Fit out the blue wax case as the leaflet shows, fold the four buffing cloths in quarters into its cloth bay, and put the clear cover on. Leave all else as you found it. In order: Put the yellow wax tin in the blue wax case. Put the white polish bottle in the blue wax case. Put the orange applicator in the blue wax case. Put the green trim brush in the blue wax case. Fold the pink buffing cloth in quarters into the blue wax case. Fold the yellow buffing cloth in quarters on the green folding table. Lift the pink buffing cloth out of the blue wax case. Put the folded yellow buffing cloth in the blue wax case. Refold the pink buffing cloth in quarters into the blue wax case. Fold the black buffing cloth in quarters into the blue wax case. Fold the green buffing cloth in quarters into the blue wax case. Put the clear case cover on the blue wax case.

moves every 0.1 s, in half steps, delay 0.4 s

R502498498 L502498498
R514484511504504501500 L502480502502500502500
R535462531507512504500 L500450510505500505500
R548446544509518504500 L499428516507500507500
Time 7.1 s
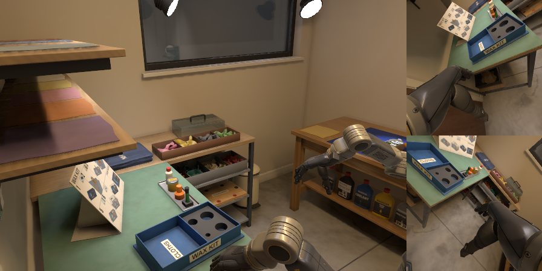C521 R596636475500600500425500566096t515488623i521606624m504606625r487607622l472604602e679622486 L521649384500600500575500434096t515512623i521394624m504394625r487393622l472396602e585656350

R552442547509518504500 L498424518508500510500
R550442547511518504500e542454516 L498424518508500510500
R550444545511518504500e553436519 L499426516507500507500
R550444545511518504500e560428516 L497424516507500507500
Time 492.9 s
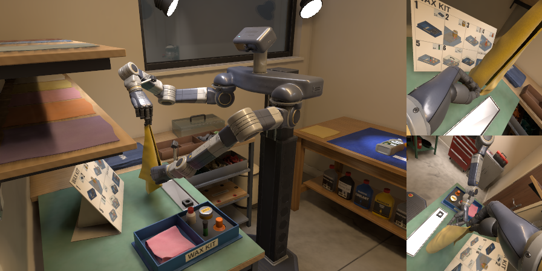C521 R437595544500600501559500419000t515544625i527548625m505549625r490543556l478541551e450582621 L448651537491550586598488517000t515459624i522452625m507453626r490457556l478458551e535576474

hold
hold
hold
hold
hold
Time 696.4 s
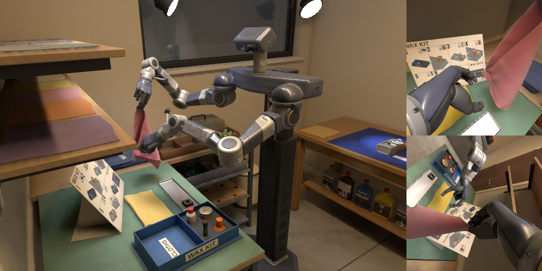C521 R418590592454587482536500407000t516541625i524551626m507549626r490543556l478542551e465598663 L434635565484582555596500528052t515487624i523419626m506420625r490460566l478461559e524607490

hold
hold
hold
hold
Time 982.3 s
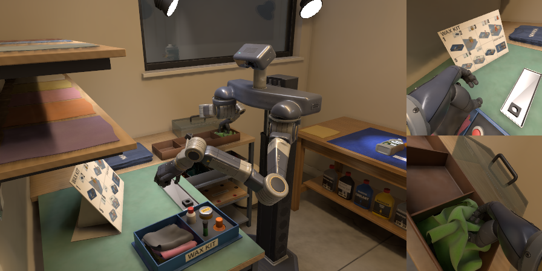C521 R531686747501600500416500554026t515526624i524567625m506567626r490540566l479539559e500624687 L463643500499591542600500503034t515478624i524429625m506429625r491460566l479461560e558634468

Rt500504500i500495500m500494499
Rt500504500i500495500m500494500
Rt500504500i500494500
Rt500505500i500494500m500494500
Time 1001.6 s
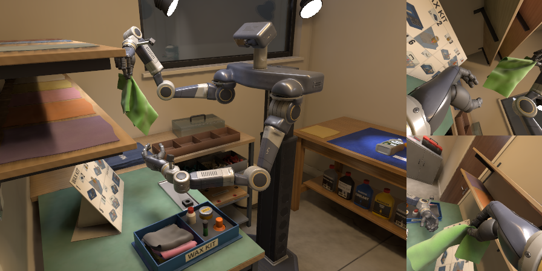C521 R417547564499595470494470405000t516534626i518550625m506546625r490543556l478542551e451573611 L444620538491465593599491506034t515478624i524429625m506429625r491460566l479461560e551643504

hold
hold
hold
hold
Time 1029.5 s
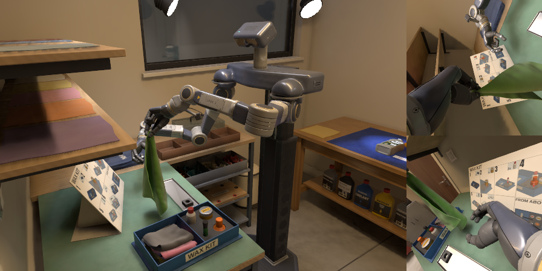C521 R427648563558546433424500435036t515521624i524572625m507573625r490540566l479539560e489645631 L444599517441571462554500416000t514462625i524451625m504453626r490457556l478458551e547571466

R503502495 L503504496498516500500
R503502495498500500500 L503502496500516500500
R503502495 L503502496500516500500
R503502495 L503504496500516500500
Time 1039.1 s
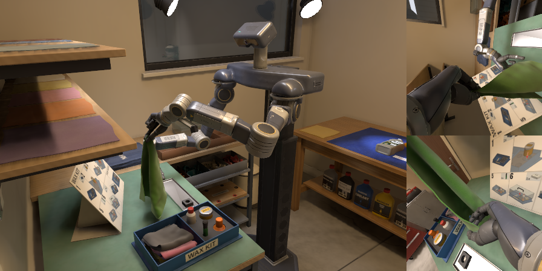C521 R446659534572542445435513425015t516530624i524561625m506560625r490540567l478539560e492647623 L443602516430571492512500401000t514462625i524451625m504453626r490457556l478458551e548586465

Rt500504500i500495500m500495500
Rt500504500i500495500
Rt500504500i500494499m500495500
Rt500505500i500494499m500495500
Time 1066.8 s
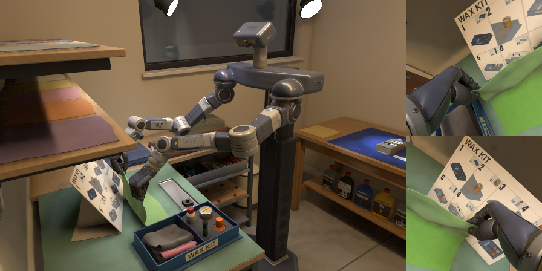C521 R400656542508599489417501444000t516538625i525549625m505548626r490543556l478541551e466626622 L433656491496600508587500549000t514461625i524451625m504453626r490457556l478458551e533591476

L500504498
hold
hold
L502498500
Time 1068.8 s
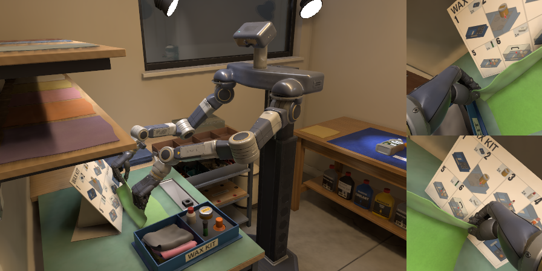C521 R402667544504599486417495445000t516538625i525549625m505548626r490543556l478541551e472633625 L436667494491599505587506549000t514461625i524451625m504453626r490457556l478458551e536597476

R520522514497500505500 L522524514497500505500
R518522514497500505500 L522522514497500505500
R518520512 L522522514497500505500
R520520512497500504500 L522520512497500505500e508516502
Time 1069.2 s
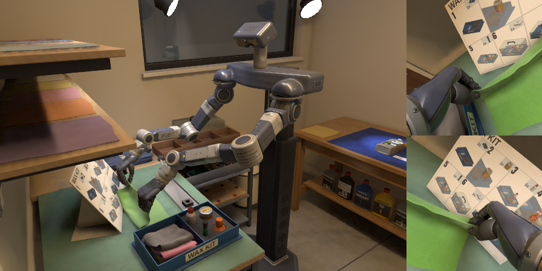C521 R406672547500599484417491445000t516538625i525549625m505548626r490543556l478541551e479639629 L440672496488599503587509549000t514461625i524451625m504453626r490457556l478458551e538601475

R522522512497500505500 L522520512497500504500e508514502
R522522514497500505500 L522520514497500504500e508518502
R522522514497500505500 L522522514497500505500e510522502
R519522516 L522520514
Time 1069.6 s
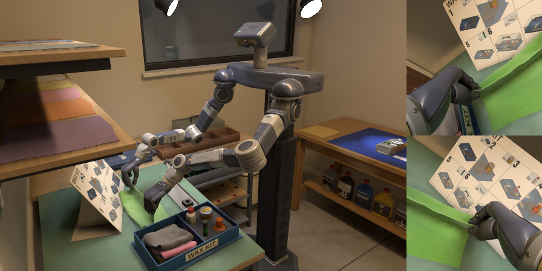C521 R410677550497598481418487445000t516538625i525549625m505548626r490543556l478541551e486643631 L444677500484599500586514549000t514461625i524451625m504453626r490457556l478458551e541605474

R520522514499500504500 L522522514499500504500
R520522514 L522522514
R518520512500500502500 L520520512498500502500
R515514509 L516516509
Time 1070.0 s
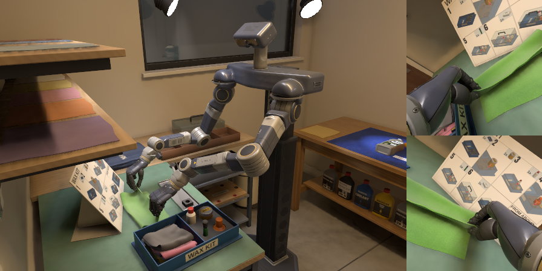C521 R413682552493598479418483445000t516538625i525549625m505548626r490543556l478541551e494647632 L448681502481598498586518548000t514461625i524451625m504453626r490457556l478458551e543610475

R511510506 L511512508
R507506505 L505504505
hold
hold
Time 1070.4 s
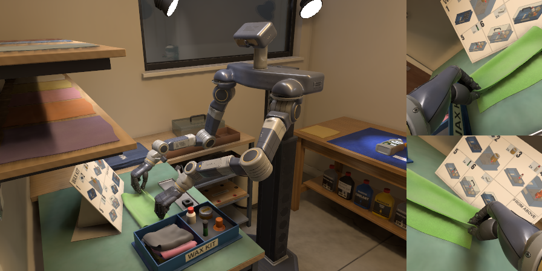C521 R417687555491597479418481445000t516538625i525549625m505548626r490543556l478541551e501650632 L452686505479598497586519548000t514461625i524451625m504453626r490457556l478458551e546614475

hold
hold
R505498503t501518494 L506498501t502483494
R507498504t500511496i498498499m501499497r500499502l500500501 L509498504t502490496i499502499m502501497r500501502l500501501
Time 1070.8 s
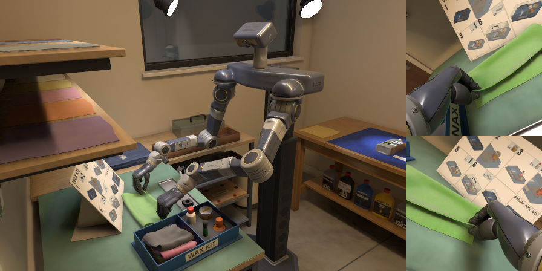C521 R417688556492597479418481446000t516538625i525549625m505548626r490543556l478541551e502650632 L453687506479598497586519548000t514461625i524451625m504453626r490457556l478458551e546615476

Rt500497499i499510501m502512500r500498506l500499503 Lt501504499i500490501m502488500r500503506l501501503
Rt499487499i499518500m501517500l501498507 L504500501t501513500i500481501m502480500r500502507l501503506
Rt499484500i498517499m500517499l500499504 Lt500515500i501482499m500483499l501502507
Rt499488500i499513499m500512499r500500502 Lt500512500i499486499m500487500r500500502
Ri499505500m500506500r500500502l500500502 Lt500505500i499495499m500495500r500500502
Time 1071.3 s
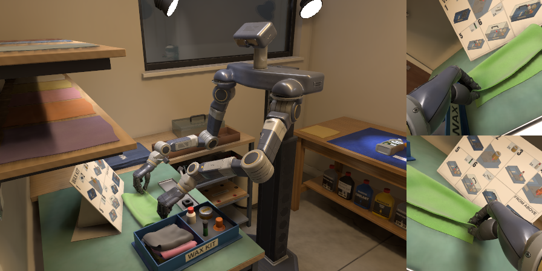C521 R418688556491597479418481445000t516539625i525552626m506551625r490541558l478541552e503651632 L454687506479598497586519548000t515462624i524449626m506449625r490458558l478459552e547615476

Rt500499500 Lr500500502
Rr500500502
Rr500500502l501500501 Lr500500502
R504498503r500500502
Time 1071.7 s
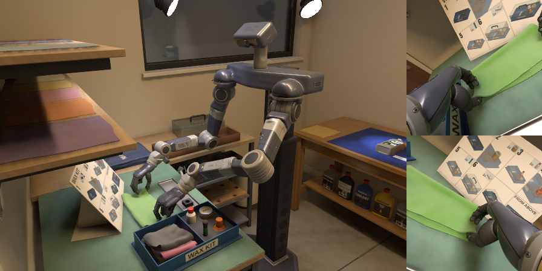C521 R418688556492597479418481445030t515524624i523569625m506569625r490541563l478540557e503651632 L454687506479598497586519548030t515476624i523431625m506431625r490459564l479461559e547615476

R507498505l500500501 L507498504r500501501
R513496507 L513496507
R518492510 L518492512e505496497
R522488512 L522486512e505494495
R516480509 L517480507e505492493
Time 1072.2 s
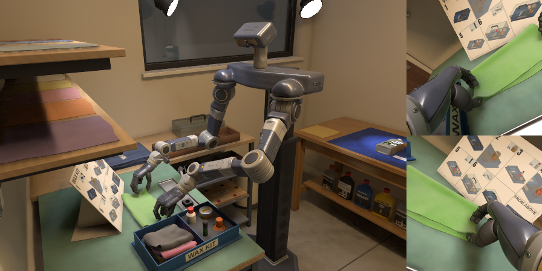C521 R419688557492597479418481445031t515524624i523569625m506570626r490541565l479539559e504651632 L454687506479598497586519548031t515476625i523431625m506430625r490459566l479461559e547615475

R511476506 L509478506e502490492
R505480505 L505480503
R504484503 L504486503
R503476505 L502482502
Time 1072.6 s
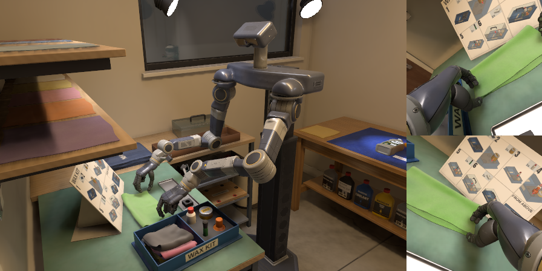C521 R422685559491597479418481446031t515524624i523569625m506570626r490541566l478539559e509652632 L458685508479598497586520548031t515476625i523431625m506430625r490460566l479461559e548614474

R504462511e492496511 L501476504
R505444517e487494514 L503466505
R506430522e483494513 L503458507
R508426524e481492515 L501454506
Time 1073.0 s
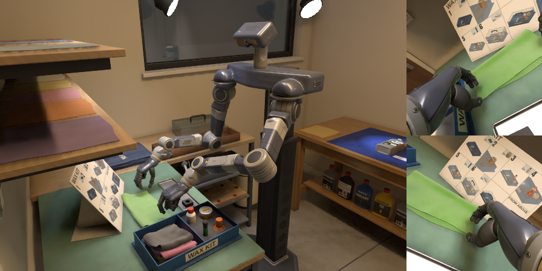C521 R423680560491597479418481446031t515524624i523569625m506570626r490541566l478539559e509652632 L458680509479598497586519548030t515476625i523431625m506430625r490460566l479461559e548612473

R507426526e478492516 L500456508
R510428531e480492517 L501464506
R513432535e482492517 L501476504
R517434538e484490519 L502488502
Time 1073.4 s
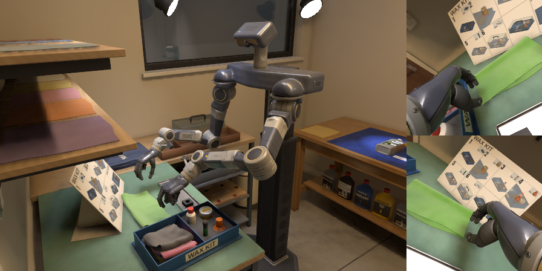C521 R424667564491597479418481446031t515524624i523569625m506570626r490541566l478539559e506651635 L458673510479598497585519548030t515476625i523431625m506430625r490460566l479461559e548609472

R519434540e484490519
R520434543e482488521
R520434543e477486524
R518436542e472482527
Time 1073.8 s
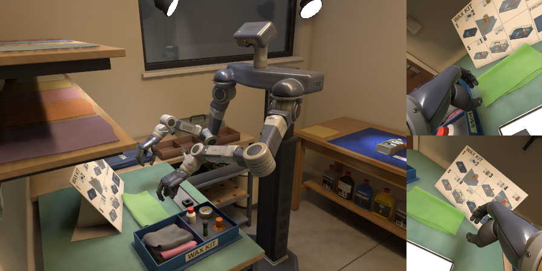C521 R427650572491597479418481446031t515524624i523569625m506570626r490541566l478539559e503649638 L458667511479598497586519548030t515476625i523431625m506430625r490460566l479461559e547606471

R517438540e470480527
R516450532e475482522
R512464521e480488517
R506480511e488492510
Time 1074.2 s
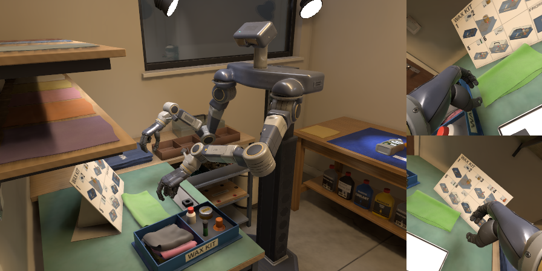C521 R430638580491597479418481446031t515524624i523569625m506570626r490541566l478539559e499646643 L458667511479598497586519548030t515476625i523431625m506430625r490460566l479461559e547606471

Re493496505
hold
hold
hold
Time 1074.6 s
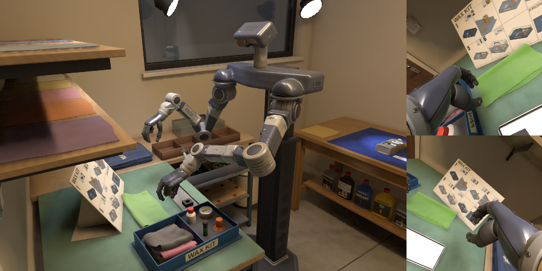C521 R432630585491597479418481445031t515524624i523569625m506570626r490541566l478539559e495643646 L458667511479598497586519548030t515476625i523431625m506430625r490460566l479461559e547606471

hold
L498496502500506500500t500508500i500492500m500492500
L493494505498514500500t500516500i500483500m500483500
L488490508498522500500t500516500i500483500m500484500
L486488511498526498500e491470494
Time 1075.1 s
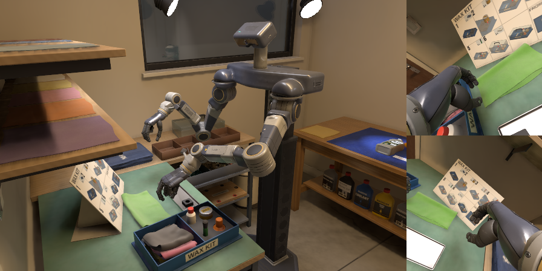C521 R432630586492597479418481445031t515524624i523569625m506570626r490541566l478539559e494643646 L458667511479598498586519547031t515476625i523431625m506430625r490460566l479461559e547606471

L484488511496528497500e489464494
L483488513496530497500
L483488513499530496500t500501500
L483488513499530496500
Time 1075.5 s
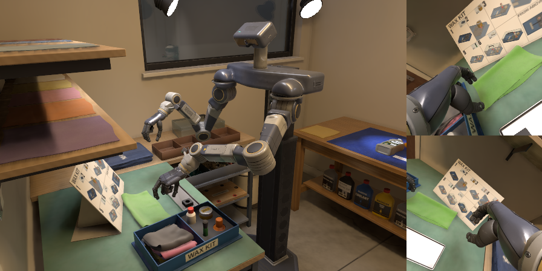C521 R432630585492597479418481445031t515524624i523569625m506570626r490541566l478539559e494643646 L455665513480598499593519532064t515492625i523413625m506414625r490460566l479461559e546602470

L483486513498530498500
L484486511498530498500e481456504
R504498501 L484488511496530497500e476446508
L483488513496530497500
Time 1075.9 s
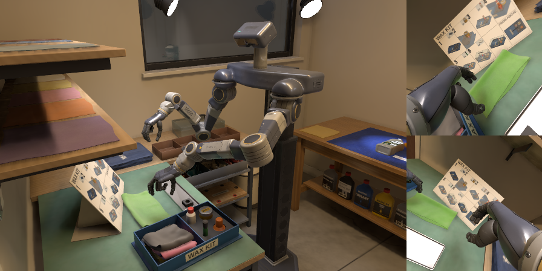C521 R432630585492597479418481445031t515524624i523569625m506570626r490541566l478539559e495643646 L451663516483599501598516513066t515494625i523412625m506413625r490460566l479461559e543594469

L483488513498528498500
L484488511498528498500
L482492511498528498500
L480494510496528497500
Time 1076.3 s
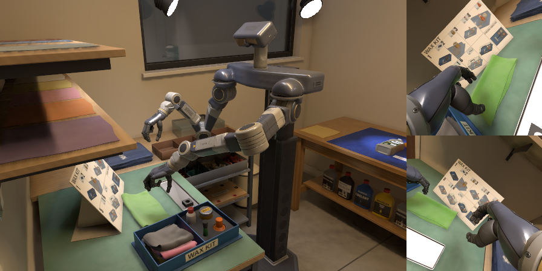C521 R432630586492597479418481446031t515524624i523569625m506570626r490541566l478539559e494643646 L447661519486599502598514490066t515494625i523412625m506413625r490460566l479461559e538584471

L477498512496530497500
L479498512498530498500e493556507
L480500510498530498500e489556512
L480498510496532497500
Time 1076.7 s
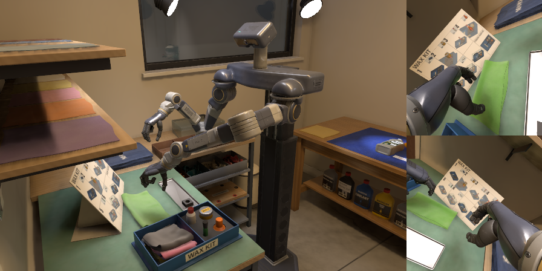C521 R432630586492597479418481445031t515524624i523569625m506570626r490541566l478539559e494643646 L442659521489599503594512469066t515494625i523412625m506413625r490460566l479461559e533577475

L479498512496532497500
L477498512496530497500
L479500512498530498500
L479500512498530498500
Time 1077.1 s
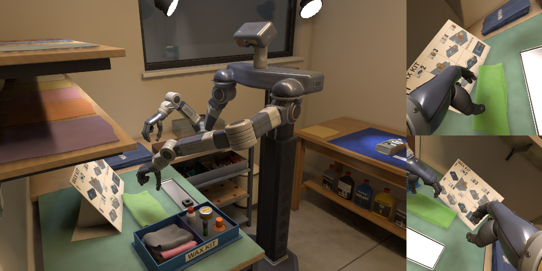C521 R432630586492597479418481446031t515524624i523569625m506570626r490541566l478539559e494643646 L436659523493600503583508446066t515494625i523412625m506413625r490460566l479461559e531588478

L478500510496530497500
L478498510496528497500
L484498509496524499500
L491498506498516500500
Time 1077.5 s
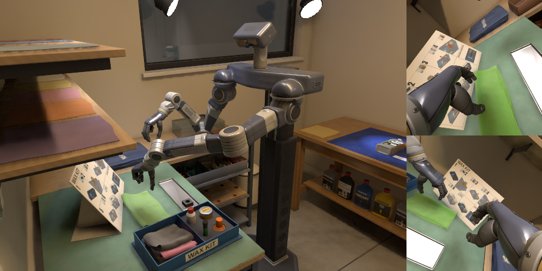C521 R432630586492597479418481445031t515524624i523569625m506570626r490541566l478539559e494643646 L431660526496600503569505428066t515494625i523412625m506413625r490460566l479461559e524595486

L498496502500508500500
hold
hold
hold
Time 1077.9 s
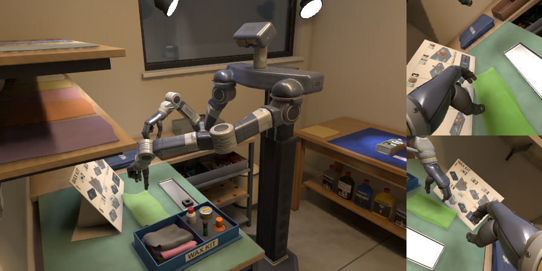C521 R432630586492597479418481445031t515524624i523569625m506570626r490541566l478539559e494643646 L427660528498600502558503419066t515494625i523412625m506413625r490460566l479461559e517596498

R502500500 L504500501
R502508500e504508499 L504508501e497504505
R504522499e504524499 L504522501e497518505
R504538499e504538499 L504536501e496536507
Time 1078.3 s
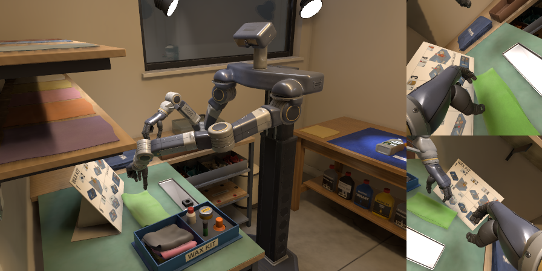C521 R432630586492597479418481445031t515524624i523569625m506570626r490541566l478539559e494643646 L427659528498600502557503418066t515494625i523412625m506413625r490460566l479461559e516596499

R502548498e509546496 L504548499e496546509
R502544500e507542497 L502544498e496542507
R502536500e500538500 L504536499e497540504
R502532498e496536501 L504532501e498538502
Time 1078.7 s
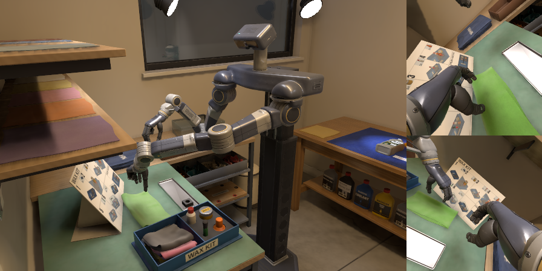C521 R432635586492597479418481445031t515524624i523569625m506570626r490541566l478539559e496648646 L427665528498600502557503418066t515494625i523412625m506413625r490460566l479461559e516600500

R504534499e498538502 L504534499e497538504
R504536501e500538502 L504536499e497538504
R502536500e500538500 L504536501e497538504
R502528498e491534502 L504528501e498534502
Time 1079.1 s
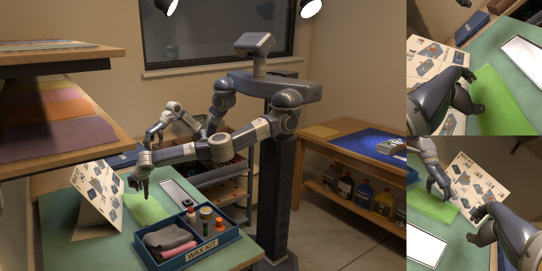C521 R432644586492597479418481445031t515524624i523569625m506570626r490541566l478539559e496657646 L427674528498600502557503418066t515494625i523412625m506413625r490460566l479461559e516609500

R502514498e485522505 L504514501e498524498
Re489508506
hold
hold
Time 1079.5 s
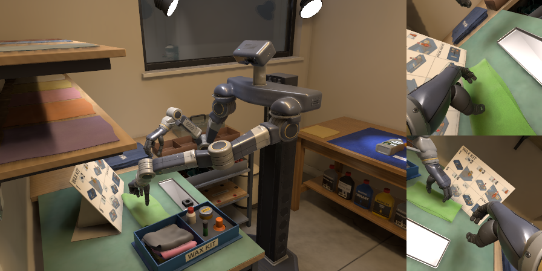C521 R432652586492597479418481446031t515524624i523569625m506570626r490541566l478539559e496665646 L427682528498600502557503418066t515494625i523412625m506413625r490460566l479461559e516616500

hold
L504508499
L504516499
L504522499
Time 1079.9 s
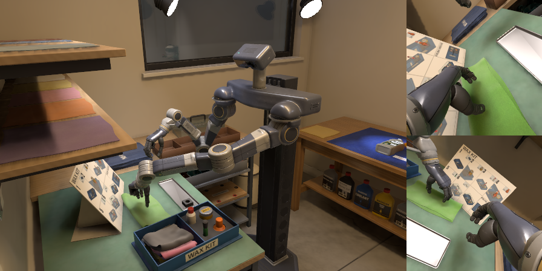C521 R432652586491597479418481445031t515524624i523569625m506570626r490541566l478539559e495666646 L427682528498600502557503418066t515494625i523412625m506413625r490460566l479461559e516617499

L504522499
L504518501
L504514501
L504512501
